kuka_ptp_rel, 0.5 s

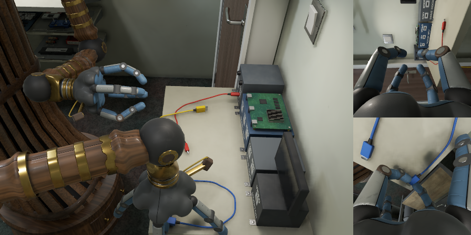R joints 56 70 -92 94 69 -88 121, 704 -344 5, 1 0 -100, 12 -99 0, 11, tips 0 -15 161, 130 0 170, -1 15 161, -120 0 176. L joints 27 13 -102 115 -77 -96 113, 530 -70 137, 96 27 -3, 17 -68 -71, 48, tips 0 34 179, 33 0 179, 0 -34 178, -34 0 179. Torso joints 337. Camera 834 -668 679, -23 69 -69, 95 31 0

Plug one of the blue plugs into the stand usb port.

R: PTP_REL {A1 -4.10, A2 6.68, A3 2.85, A4 -1.49, A5 6.85, A6 -2.13, A7 -21.54}
R: GRIP(0.0)
R: SET_index({index_x -8.5, index_y -0.1, index_z 4.7})
R: SET_ring({ring_x 1.6, ring_y 0.0, ring_z 0.3})
L: PTP_REL {A1 0.03, A2 0.01, A3 -0.07, A4 -0.02, A5 -0.02, A6 -0.03, A7 0.04}
L: GRIP(47.6)
